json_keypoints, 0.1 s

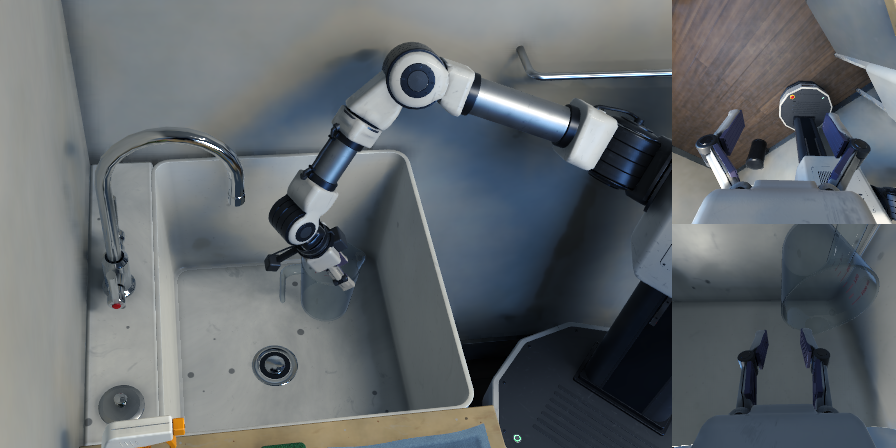R 366 -574 738, -41 29 -87, -64 -76 5, 42. L 564 247 1140, 0 0 -100, 0 -100 0, 96. Camera 1233 -124 2069, -55 -31 -77, -59 80 10
{"right": {"points": [414.7, -609.4, 841.6, 386.1, -550.7, 736.3, 345.9, -598.3, 739.1]}, "left": {"points": [563.8, 247.0, 1259.8, 563.6, 189.3, 1139.7, 563.5, 305.3, 1139.9]}}

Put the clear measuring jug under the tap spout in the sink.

{"right": {"points": [405.4, -603.5, 817.9, 384.6, -553.0, 706.6, 344.6, -600.8, 709.8]}, "left": {"points": [563.5, 247.1, 1259.9, 563.4, 189.2, 1139.8, 563.3, 305.2, 1140.0]}}
